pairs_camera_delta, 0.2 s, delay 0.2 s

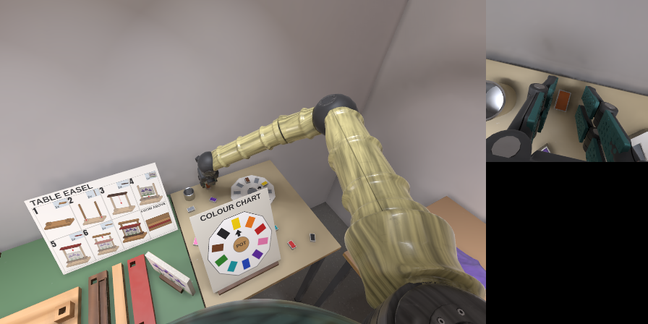R -169 89 1102, -16 37 91, 93 -27 27, 38. Base. Camera 880, 0 -72 -69

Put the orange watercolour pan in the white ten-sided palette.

position x=-4 y=+4 z=+11 rotation rx=+0.0 ry=-0.4 rz=+0.4 | base forward=+0 left=+0 turn_left=+0.0
